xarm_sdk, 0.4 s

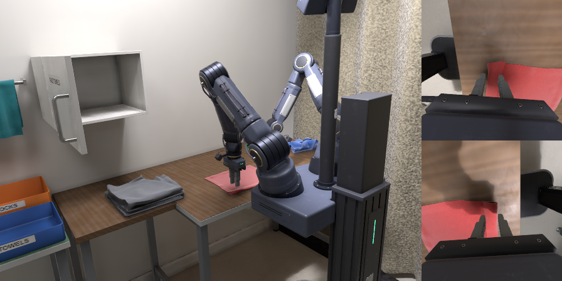R 353 -120 57, 0 0 -100, -100 6 0, 28. L 368 117 58, 0 0 -100, 100 -6 0, 28. Base. Camera -707 957 665, 80 -53 -28, -57 -82 -6
right.set_servo_cartesian([353.3, -119.9, 56.8, -179.9, -0.2, -93.7])
right.set_gripper_position(216)
left.set_servo_cartesian([368.2, 117.0, 58.0, 179.9, 0.0, 86.5])
left.set_gripper_position(219)
base.move(0.0, 0.0, 0.0)

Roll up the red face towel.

right.set_servo_cartesian([344.6, -119.7, 35.1, -177.4, -0.1, -95.4])
right.set_gripper_position(201)
left.set_servo_cartesian([366.4, 116.2, 35.8, 177.1, -0.1, 84.7])
left.set_gripper_position(195)
base.move(-0.1, 0.1, 0.0)
